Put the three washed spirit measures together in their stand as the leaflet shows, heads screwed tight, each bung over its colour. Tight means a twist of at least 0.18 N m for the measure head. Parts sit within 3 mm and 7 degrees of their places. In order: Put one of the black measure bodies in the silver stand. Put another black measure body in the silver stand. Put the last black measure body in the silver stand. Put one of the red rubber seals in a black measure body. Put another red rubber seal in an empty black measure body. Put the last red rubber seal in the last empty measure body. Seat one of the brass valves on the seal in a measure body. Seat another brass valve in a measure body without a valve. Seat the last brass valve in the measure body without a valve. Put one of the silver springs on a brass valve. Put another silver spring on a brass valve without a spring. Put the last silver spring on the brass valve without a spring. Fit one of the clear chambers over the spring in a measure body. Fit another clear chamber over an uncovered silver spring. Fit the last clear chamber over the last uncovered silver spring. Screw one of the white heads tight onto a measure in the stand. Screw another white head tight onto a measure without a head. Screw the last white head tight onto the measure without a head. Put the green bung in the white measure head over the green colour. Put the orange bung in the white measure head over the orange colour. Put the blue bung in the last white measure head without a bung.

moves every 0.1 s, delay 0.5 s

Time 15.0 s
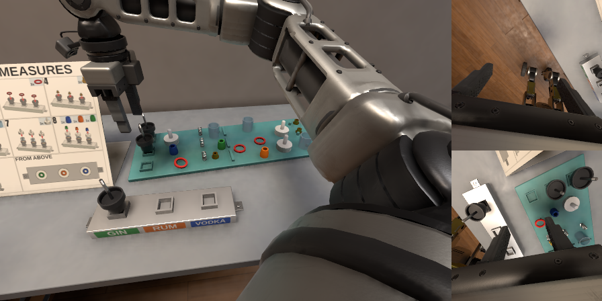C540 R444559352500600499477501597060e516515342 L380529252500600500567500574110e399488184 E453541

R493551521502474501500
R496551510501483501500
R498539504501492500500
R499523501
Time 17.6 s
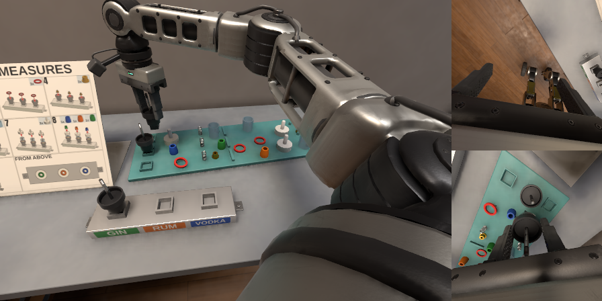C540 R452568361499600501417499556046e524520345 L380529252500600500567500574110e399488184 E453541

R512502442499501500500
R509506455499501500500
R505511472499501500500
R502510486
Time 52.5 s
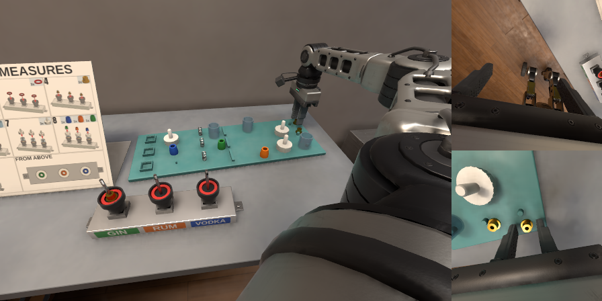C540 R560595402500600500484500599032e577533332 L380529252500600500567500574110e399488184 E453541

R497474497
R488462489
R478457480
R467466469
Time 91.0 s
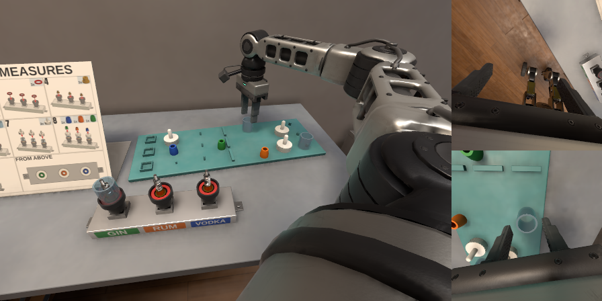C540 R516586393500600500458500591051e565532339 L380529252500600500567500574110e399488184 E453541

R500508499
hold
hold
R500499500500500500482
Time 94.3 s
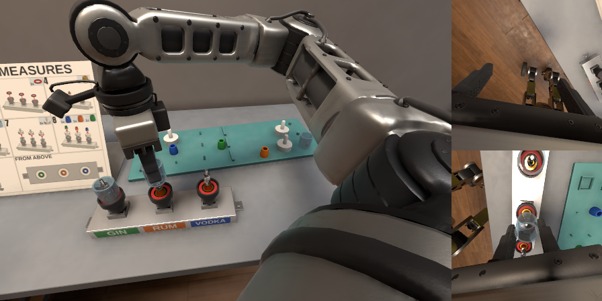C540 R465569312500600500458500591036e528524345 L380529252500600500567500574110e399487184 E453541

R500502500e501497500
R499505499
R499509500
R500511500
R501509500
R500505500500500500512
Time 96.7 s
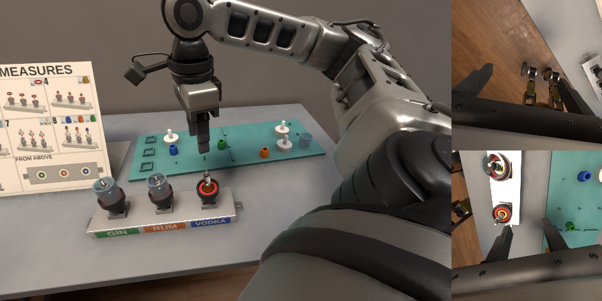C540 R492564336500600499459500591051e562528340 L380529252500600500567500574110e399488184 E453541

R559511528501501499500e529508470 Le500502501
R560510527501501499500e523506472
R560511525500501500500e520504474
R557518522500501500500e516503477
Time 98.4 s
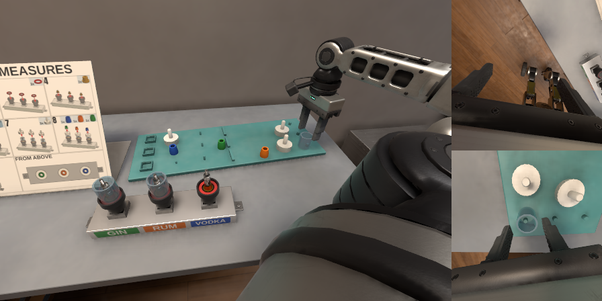C540 R558586370500600500464500593051e598534309 L380529252500600500567500574110e399488184 E453541

hold
R500500500
hold
hold
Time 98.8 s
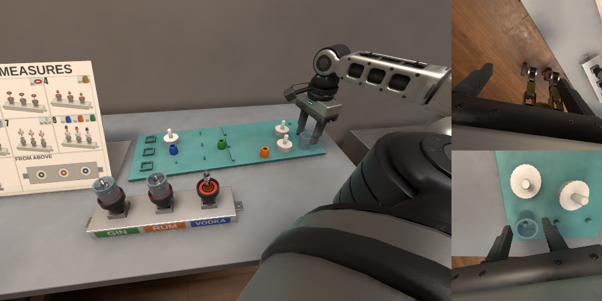C540 R558592370500600500464500593051e598534310 L380529252500600500567500574110e399488184 E453541

hold
R500500500500500500482
hold
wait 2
R500493500
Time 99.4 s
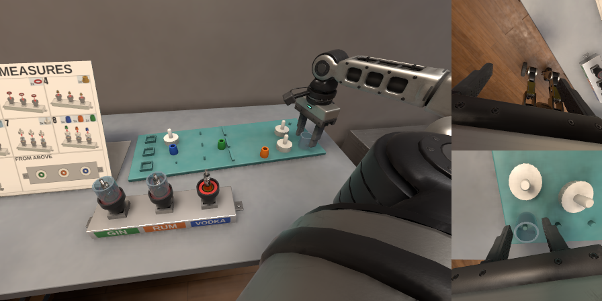C540 R558592370500600500464500593051e598534310 L380529252500600500567500574110e399488184 E453541

R499480499
R493467494
R483456486e498502503
R471457477e496502507
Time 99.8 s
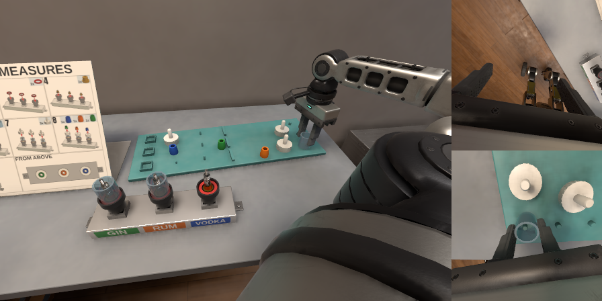C540 R558592370500600500464500593036e598534310 L380529252500600500567500574110e399488184 E453541

R460467469e494500510
R453477464e491499514
R451481462e487498519
R451482462
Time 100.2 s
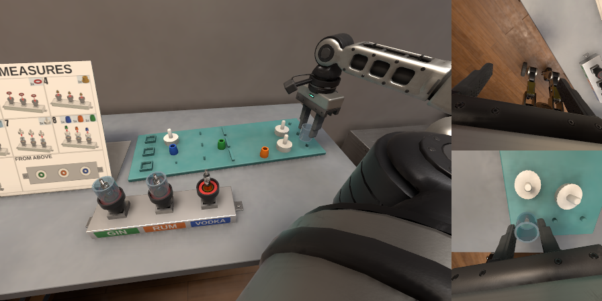C540 R554579367500600501464499593036e598534310 L380529252500600500567500574110e399488184 E453541

R450482461
R450482461
R450483461
R450483461
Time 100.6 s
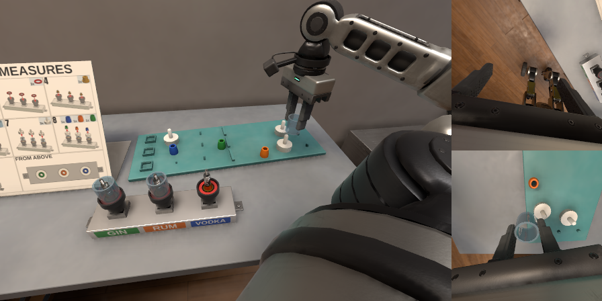C540 R535567352500600501464499593036e594534316 L380529252500600500567500574110e399488184 E453541

R450482461
R452486462e446480528
R456493465
R466509473
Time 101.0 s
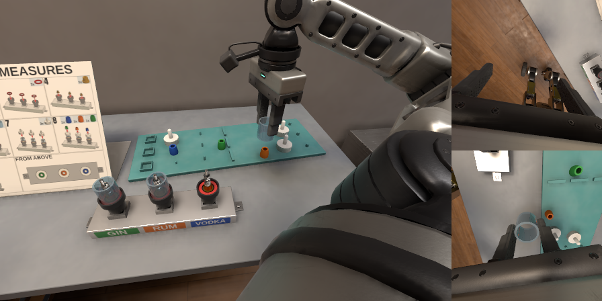C540 R511558333501600501464499593036e581530329 L380529252500600500567500574110e399488184 E453541

R480532484
R491542493
R497537498
R500524499
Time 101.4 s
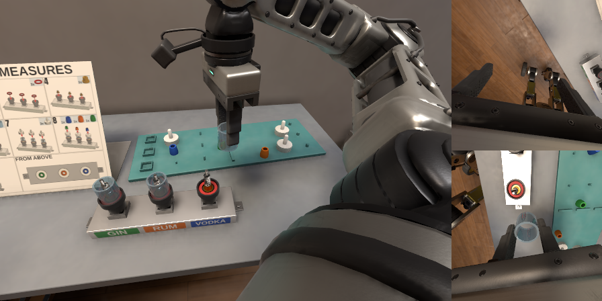C540 R494553319501600501464499593036e558522342 L380529252500600500567500574110e399488184 E453541

R500510500
hold
hold
hold
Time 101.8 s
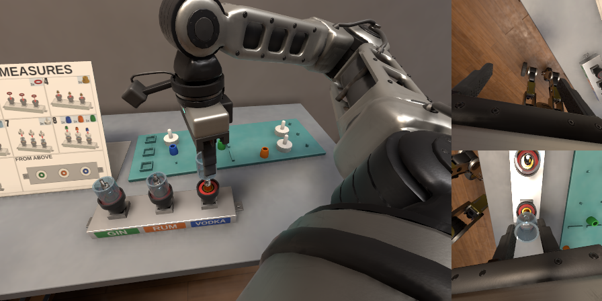C540 R488568315500600500464500593036e553526343 L380529252500600500567500574110e399488184 E453541

R500502499
R499505499
R500509500
R500511500
R500509500
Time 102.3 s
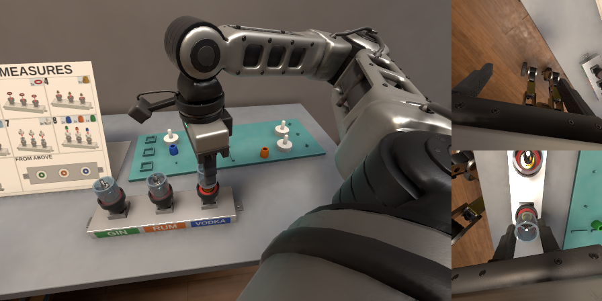C540 R489570315500600500464500593036e554527343 L380529252500600500567500574110e399488184 E453541

R500505500500500500512
hold
hold
hold
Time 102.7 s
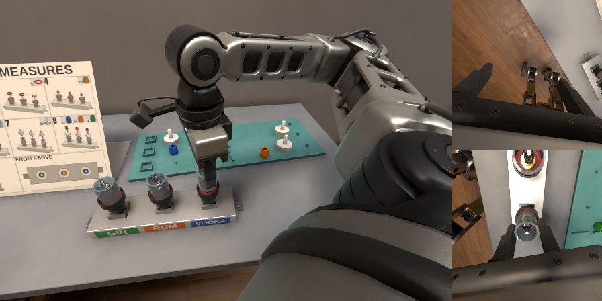C540 R488574315500600500464500593036e554529343 L380529252500600500567500574110e399488184 E453541

hold
hold
R500487501
R499474502500498500511
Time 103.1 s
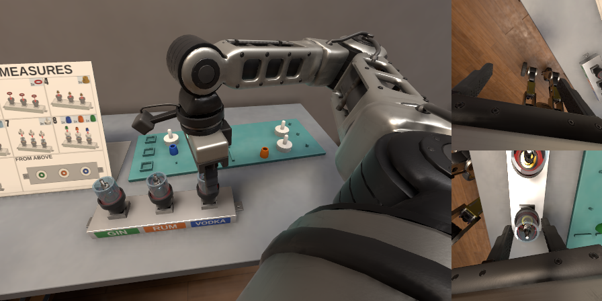C540 R488575315500600500464500593048e554529343 L380529252500600500567500574110e399488184 E453541

R494462510500493501500
R488458520500489500500
R480471534500487500500e486488502
R474490545500486500500
R471507551500486500500
R471517552500486500500
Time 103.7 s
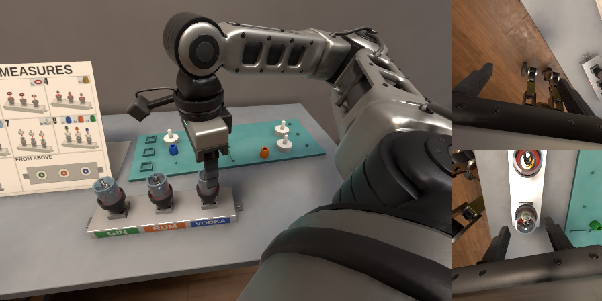C540 R487565317500600500459500591059e552526344 L380529252500600500567500574110e399488184 E453541

R471521553501487500500
R471522552501487500500
R470522552501486500500
R471523552502486500500e466503500
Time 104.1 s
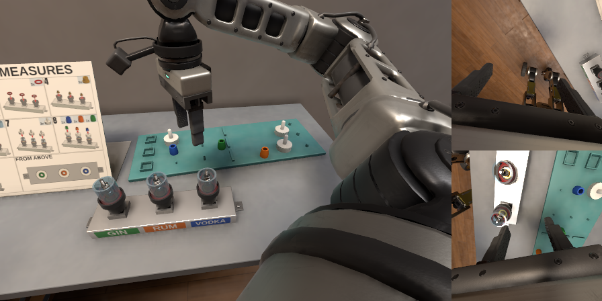C540 R475559337500600499439501580059e545524345 L380529252500600500567500574110e399488184 E453541

R474529547502486501500
R478534540501487501500
R486534526501489500500
R494528512502491500500
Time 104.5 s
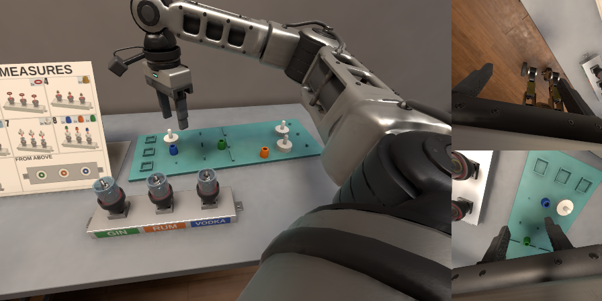C540 R464567357500600499426501567059e533528346 L380529252500600500567500574110e399488184 E453541

R499517504
hold
R500501500
hold
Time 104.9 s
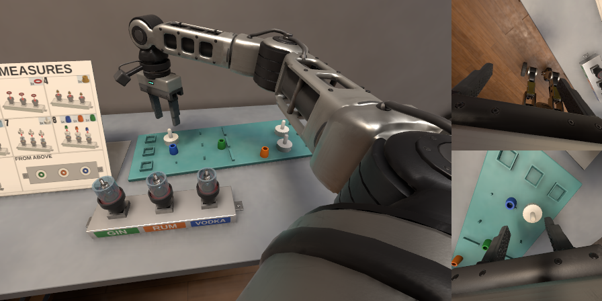C540 R455580373500600499415501552059e520531345 L380529252500600500567500574110e399488184 E453541

R500502500
R500514500
R499526500
R499529500
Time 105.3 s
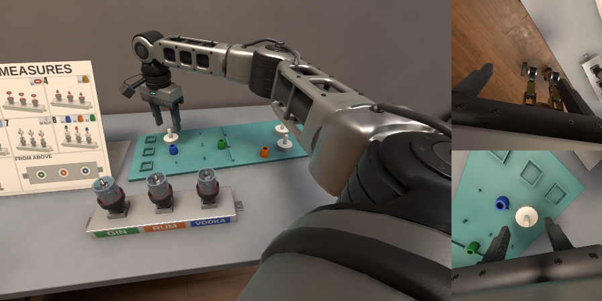C540 R454584374500600500413500549059e520533345 L380529252500600500567500574110e399488184 E453541

R500525500
R500514500
R500504500
R500500500
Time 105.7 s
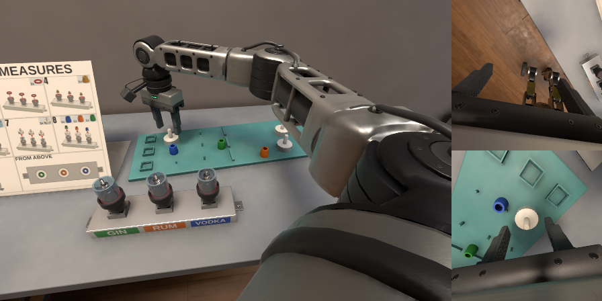C540 R454591374500600500413500549059e520535345 L380529252500600500567500574110e399488184 E453541

hold
hold
hold
R500500500500499500480
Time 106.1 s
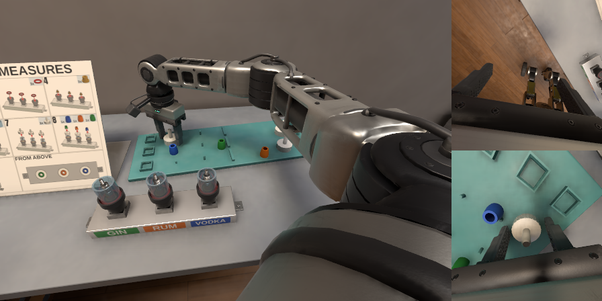C540 R454597374500600500413500549059e520538345 L380529252500600500567500574110e399488184 E453541

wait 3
R500493499500499500500
R500481499500496500500e501489501
R498467493500486500500e502484501
R496456482499471500500e503481502
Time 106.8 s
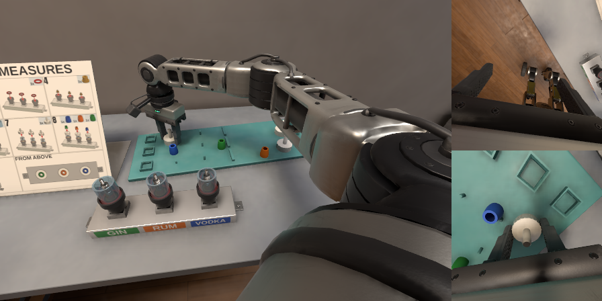C540 R454597374500600500412500548044e520539345 L380529252500600500567500574110e399488184 E453541

R494455468499460500500e503482501
R492463456500457500500e503485500
R490472448500457500500e499487499
R489476444500456499500
